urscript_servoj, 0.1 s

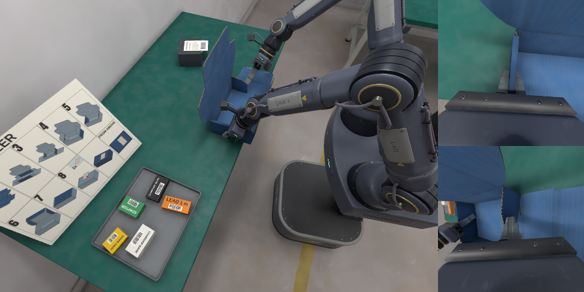R joints 24 29 9 104 30 29 -33, 530 -229 64, 43 49 -76, -8 -82 -57, 0. L joints -34 51 -18 95 -34 19 42, 575 24 24, 46 -7 -88, -15 -99 0, 9. Torso joints 445. Base. Camera 504 473 711, 11 -49 -87, -98 -20 -1
servoj([0.4217, 0.5052, 0.1619, 1.8228, 0.5185, 0.4983, -0.5718]) # right
rq_move(255) # right
servoj([-0.5865, 0.8823, -0.3082, 1.6540, -0.5959, 0.3250, 0.7285]) # left
rq_move(234) # left
set_torso([0.445])
set_base([0.000, 0.000, 0.0000])

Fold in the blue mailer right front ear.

servoj([0.5555, 0.5028, 0.1492, 1.7635, 0.4775, 0.7697, -0.6319]) # right
servoj([-0.5851, 0.8795, -0.3067, 1.6546, -0.5960, 0.3255, 0.7262]) # left
rq_move(255) # left
set_torso([0.444])
